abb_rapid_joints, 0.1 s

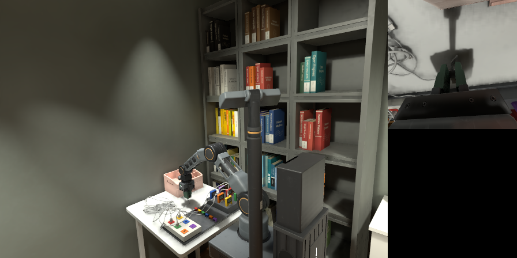R joints 3 44 83 0 53 -2, 595 -30 51, 0 -1 -100, -1 -100 1, 15. Torso joints 400. Base. Camera -495 832 762, 74 -65 -18, -67 -74 -6
MoveAbsJ [3.1,44.4,82.5,-0.4,53.1,-2.5], vmax, fine, tool0;
g_MoveTo 14.7;
Set_torso [399.9];
Set_base [0.0,0.0,0.0];

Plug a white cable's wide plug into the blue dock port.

MoveAbsJ [2.5,42.4,89.3,-0.4,48.3,-1.9], vmax, fine, tool0;
g_MoveTo 0.5;
